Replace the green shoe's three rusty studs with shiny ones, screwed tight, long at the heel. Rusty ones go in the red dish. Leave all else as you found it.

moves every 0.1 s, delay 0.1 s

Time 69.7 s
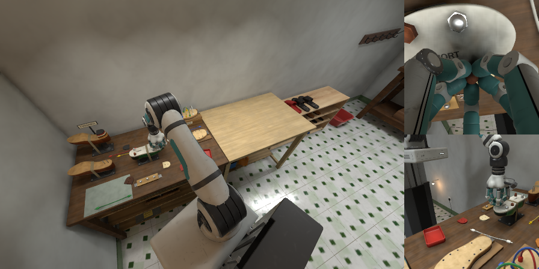C549 R423715409500600500574500433015t500485643i514495644m509513644r491513644l486496644e466584347

R501500499t500492504i507498504m504505504r496506504l493497504
Rt500493503i506498503m503504503l494498503
Rr500500501
Rr501499499
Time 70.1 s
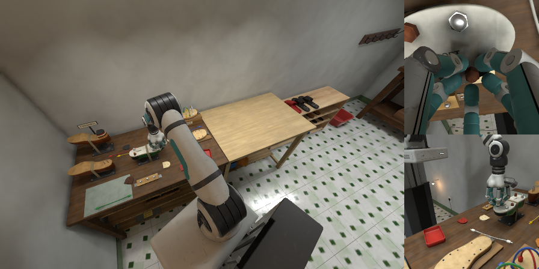C549 R423714409500600500574500433026t500478647i520494647m512516647r487518648l480493647e466583347

Rt500496502
R502503499t500498501i502499501m500501501r502498499l498499501
Rt500504500i496501500m497497500r503496500l504501500
R503504499t500506500i495502500m496496500l505502500
R503505499i494502500m496495500r503496500l506502500
R503505498500499500500t500506500i494502500m497495500r503495500l505502500
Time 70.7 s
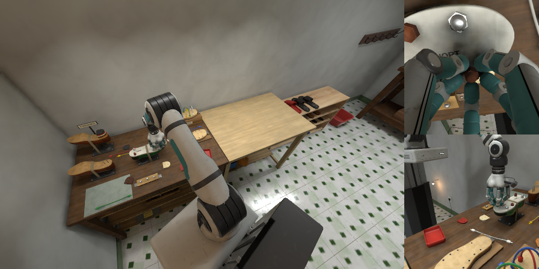C549 R423714409500600500574500433017t500483647i516495647m509513647r490514647l484495647e466583347

R502506498500484500500t500506500i494502500m500499500r501500500l505502500
R501506499499463500500t500506500i494502500l501501500
R502506499499452500500t500504497i494501496m496494496r505495496l506503496
R503506498500449500500t500509493i485501490m489484489r513484489l515507490
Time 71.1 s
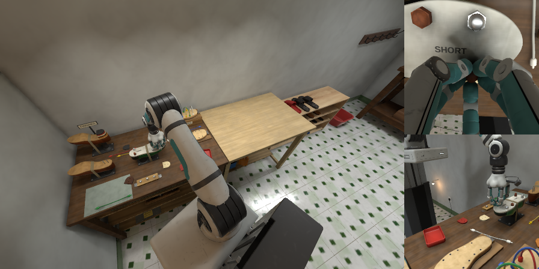C549 R422714409500600500596501473013t500488647i511499647m508512647r489514648l487494647e466583347

R503506497500448500500t500515489i478503484m485478483r519476480l524512482
R503505497500448500500t500517488i477503483m486478482r520476478l524516481
R503505497500448499500i478502485m487479484r524478479l522518482
R503505497500448499500r526481480l522518482
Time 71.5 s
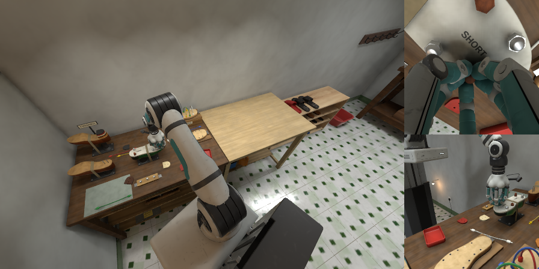C549 R423714409500600500588500548011t500489645i510498645m508509646r484508647l489493646e466583347

R504504499500448500500t500516490m484481483r527484480
R504505500500449500500t499514491i477504484m481482482r529486479l522513482
R504505500500449500500t499513492m480482482r532488480l522513483
R504505501500448500500t500514491i477507483m482479481r525485482l523510483
